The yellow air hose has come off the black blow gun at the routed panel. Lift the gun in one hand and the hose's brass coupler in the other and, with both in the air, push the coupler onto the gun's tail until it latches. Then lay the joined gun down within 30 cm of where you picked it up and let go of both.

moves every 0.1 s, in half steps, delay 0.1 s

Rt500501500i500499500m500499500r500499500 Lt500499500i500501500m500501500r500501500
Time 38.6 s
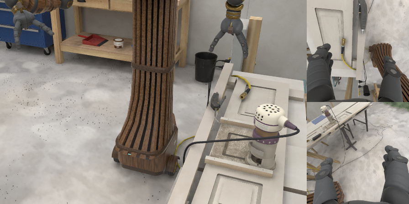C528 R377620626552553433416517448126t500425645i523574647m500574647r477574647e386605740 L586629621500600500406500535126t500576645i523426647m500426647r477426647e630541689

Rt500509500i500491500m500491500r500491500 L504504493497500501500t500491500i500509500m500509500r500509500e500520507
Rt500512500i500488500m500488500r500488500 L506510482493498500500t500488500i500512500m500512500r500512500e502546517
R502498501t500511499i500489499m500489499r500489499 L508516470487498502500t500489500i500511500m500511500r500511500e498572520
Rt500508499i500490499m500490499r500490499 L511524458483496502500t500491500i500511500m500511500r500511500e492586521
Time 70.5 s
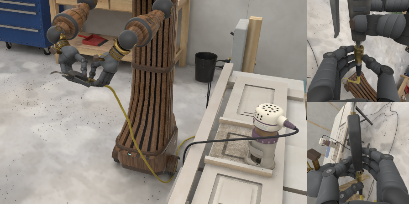C528 R433644579552549430427568494017t500481645i523516646m500516646r477516646e424597702 L444654592438578504450457575015t500519644i523485646m500487646r477490646e516595666

R507506511500498500500 L496488491500498500500
R513512514503498499500 L494486490499498502500
R513516517505498499500 L493480484498498503500
R515518518 L491476483
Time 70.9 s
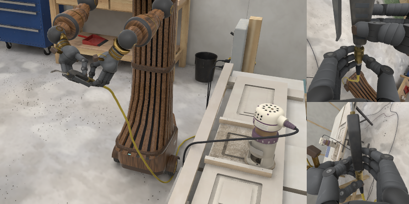C528 R433644580552549430427568494017t500481645i523516646m500516646r477516646e425598703 L443654591438579504449457575014t500519644i523487646m500487645r477491646e515594665

R512516516503498499500 L492478486t500467481i500515493r500517492
R510518515t500535479i500482493m500481492r500481492
R507514511 L495482493
R503510506503500499500 L497488498497498501500
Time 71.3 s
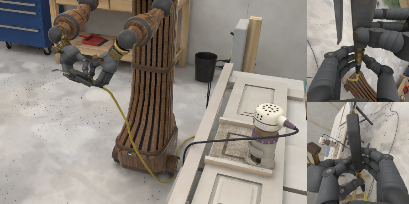C528 R434644581552549430427568493017t500481645i523516646m500516646r477516646e425598703 L443653590438578504449456574014t500518644i523488646m500487645r477490646e515594665

R501506503 L499494502500500500500
R498502499500500500500 L502496504
R496498495 L503500506
R494494494t500534480i500480492 L505504507
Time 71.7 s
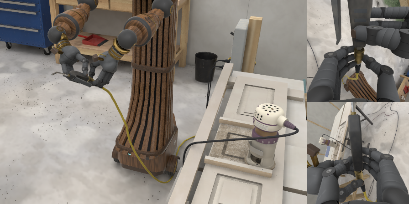C528 R433645580552549430427568494017t500481644i523517646m500516646r477516646e424597702 L443653591438578503449457575014t500518644i523488646m500487646r477490646e516595666

L503504506
hold
hold
hold
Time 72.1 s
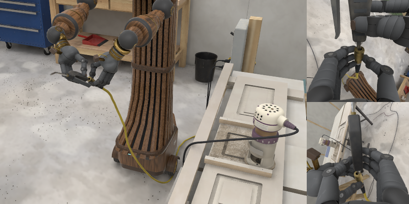C528 R433644579552549430427568494017t500481644i523517646m500516646r477516646e424596701 L444654592438578503449457575014t500518644i523488646m500487646r477490646e516596667

hold
hold
hold
hold
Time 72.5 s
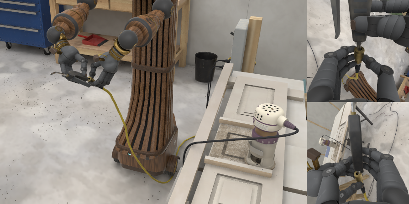C528 R433644579552549430427568494017t500481644i523517646m500516646r477516646e424596701 L444654592438578503449457575014t500518644i523488646m500487646r477490646e516596667

hold
L502496501502498501500
L502496501502496504500
L502496501501494505500
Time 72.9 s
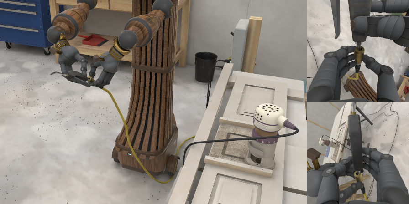C528 R433644579552549430427568494017t500481644i523517646m500516646r477516646e424596701 L444654592438578503449456574014t500518644i523488646m500487646r477490646e516596667

L503498502501494505500
L503498502502494504500
L502496501502494504500
hold
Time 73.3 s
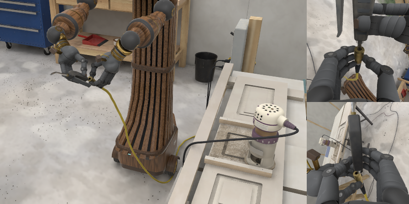C528 R433644579552549430427568494017t500481644i523517646m500516646r477516646e424596701 L444654592435576501447453571014t500518644i523488646m500487646r477490646e518598669

Lr500519490
hold
Ri500479491
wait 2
R502496501499498502500 L499498502502500501500
R502494504497494505500 L498500503503500502500
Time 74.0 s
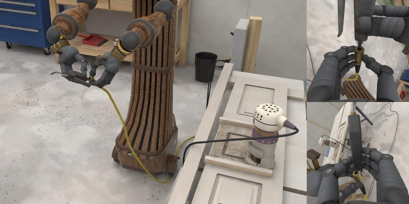C528 R433644579552549430427568494017t500481644i523516646m500516646r477516646e424596701 L444654592434575501447453570014t500518644i523488646m500487646r477490646e518599669

R504492505496490511500 L497500505508500502500
R506492506496488514500 L493500508510500503500
R507492504496486514500 L492498507508500502500
R506492506495486513500 L493500508508498502500
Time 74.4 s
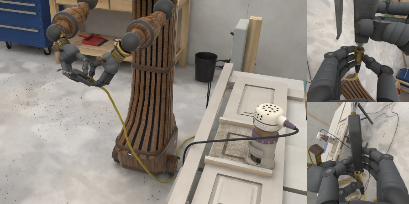C528 R434643580554553434422561485017t500481644i523516646m500516646r477516646e424595700 L443654593432574505448448568014t500518644i523488646m500487646r477490646e517597667

R504492505496488511500 L494498506506496506500
R504494505497492510500 L496496507500494507500
R502494504496494507500 L499496506499494506500
R504496505498496503500 L500498504500496504500
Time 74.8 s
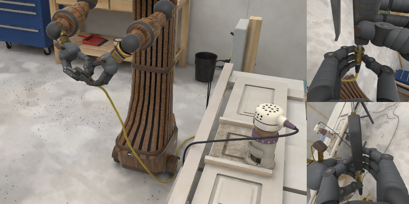C528 R434642581554555436419554477017t500481644i523516646m500516646r477516646e424595700 L441654594429571504448445565014t500518644i523488646m500487646r477490646e518599669

hold
hold
hold
hold
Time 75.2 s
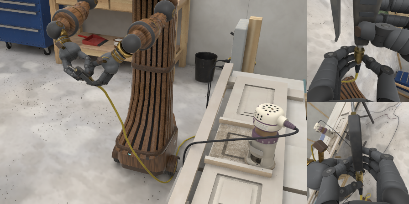C528 R435642581554555436419554477017t500481644i523516646m500516646r477516646e424595700 L441654594429570503448444565013t500518644i523488646m500487646r477490646e518599670

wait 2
R501500503 L500496500
L500494500
R501502505 L501492498
R502502508 L499492497
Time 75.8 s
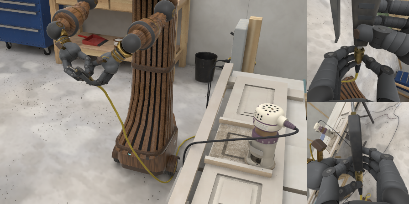C528 R435642582554555436419554477017t500481644i523516646m500516646r477516646e425596701 L441653594429570503448444565014t500518644i523488646m500487646r477490646e518599669

R502504508502498501500 L500490496499500502500
R504506509 L500486493499498502500
L499488490499498502500
L498488492
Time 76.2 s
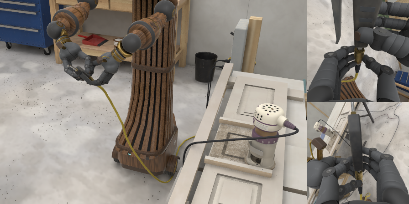C528 R435642582554555437419553477017t500481644i523516646m500516646r477516646e425596701 L441653594428570503448444565013t500518644i523488645m500487646r477490646e518599669

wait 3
Rt500533481i500478490 L500486493
R503512511 L499482490
R504514514 L500478488499498502500
R504516516504498500500 L501476487
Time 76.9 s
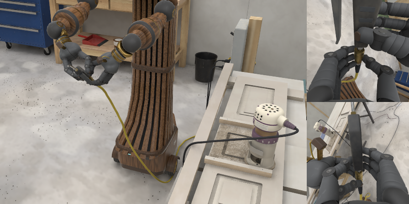C528 R435642582554555436419553476017t500481644i523516646m500516646r477516646e425596701 L441653594428570503448444565013t500518644i523488645m500487646r477490646e518599669

R505520519 L499474486496498502500r500518491
Rt500535480i500481492 L498474483
R505522519
hold
